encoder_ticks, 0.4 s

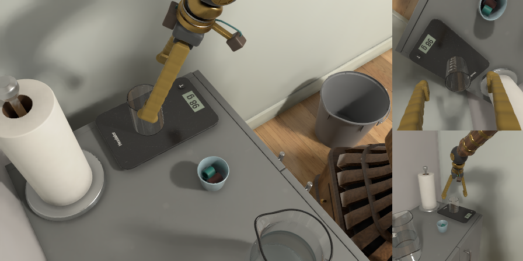R joints -6 17 102 -9 39 20, 895 61 175, 39 -5 -92, 15 99 0, 140. Camera 780 617 844, 3 -55 -83, -100 -4 -1
1980,2241,3209,1950,2490,2276,140

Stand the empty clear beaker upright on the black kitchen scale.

1979,2225,3197,1955,2519,2271,140
